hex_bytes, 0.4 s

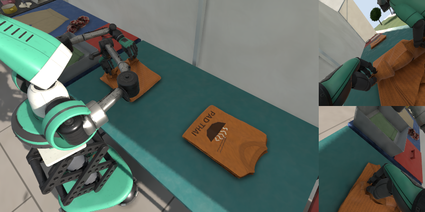R -356 805 944, 21 96 -20, -70 29 65, 1, tips 15 34 124, 21 50 126, 3 50 126, -13 49 122, -28 49 109. L -224 808 1097, 30 92 -26, -69 39 61, 1, tips 18 -42 123, 29 -58 125, 4 -58 126, -12 -54 122, -27 -54 109. Base. Camera 902, -4 77 63, 100 5 0

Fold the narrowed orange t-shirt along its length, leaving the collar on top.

7F49F49138837E6805FFF8008008008008008008008008008008008008008008007FEA158CD84B7FD801FFF800800800800800800800800800800800800800800800800800800
